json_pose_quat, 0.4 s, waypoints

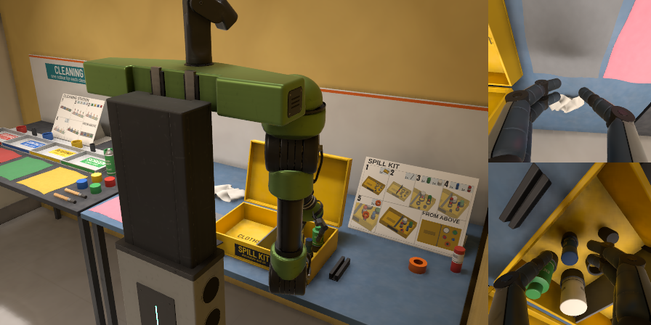R 456 -114 910, 0 0 -100, -77 64 0, 52, tips 0 -35 145, 12 34 147, -12 34 146. L 480 444 1042, 18 0 -98, 0 100 0, 26, tips 0 22 146, 12 -21 147, -12 -21 147. Base. Camera -759 -637 1736, 78 51 -38, 54 -84 -1
{"right": {"position": [0.456, -0.114, 0.910], "rotation": [0.001, -0.425, 0.905, -0.001], "gripper": 0.052, "thumb": [0.000, -0.035, 0.145], "index": [0.012, 0.034, 0.147], "middle": [-0.012, 0.034, 0.146]}, "left": {"position": [0.480, 0.444, 1.042], "rotation": [0.089, -0.001, 0.996, 0.001], "gripper": 0.026, "thumb": [0.000, 0.022, 0.146], "index": [0.012, -0.021, 0.147], "middle": [-0.012, -0.021, 0.147]}, "base": [0.000, 0.000, 0.000]}

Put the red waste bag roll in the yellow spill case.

{"right": {"position": [0.462, -0.145, 0.952], "rotation": [0.000, -0.417, 0.909, -0.001]}, "left": {"position": [0.480, 0.445, 1.042], "gripper": 0.027}}
